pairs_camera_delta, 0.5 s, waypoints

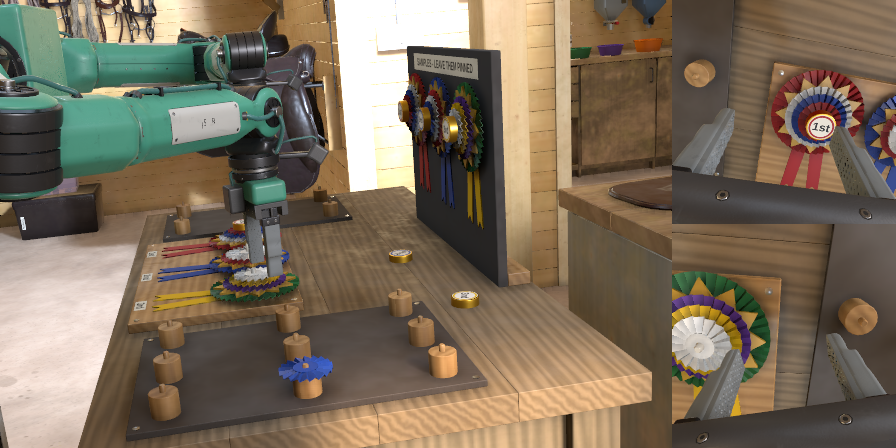R -100 51 1121, 9 97 25, 40 19 -90, 70. L -153 -117 1517, 8 97 24, 16 23 -96, 80. Base. Camera 1281, -8 -97 -24

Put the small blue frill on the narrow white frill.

R: position x=+44 y=+43 z=-183 rotation rx=-0.2 ry=+0.1 rz=+0.0 | L: position x=+0 y=+0 z=+0 | base forward=+0 left=+0 turn_left=+0.0
